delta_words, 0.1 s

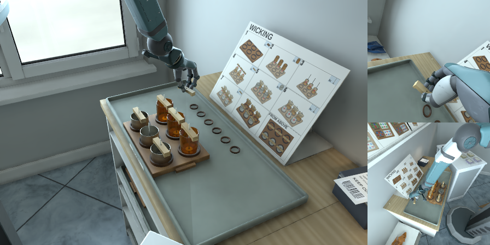R 6 563 998, 3 100 3, 72 -4 69, 12, tips 14 35 123, 21 61 125, 4 62 124. Camera 627, 0 58 81, 100 0 0

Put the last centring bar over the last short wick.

R left 7 up 47 near 17 tipaway 0 close 11t502510497i499492498m501494498
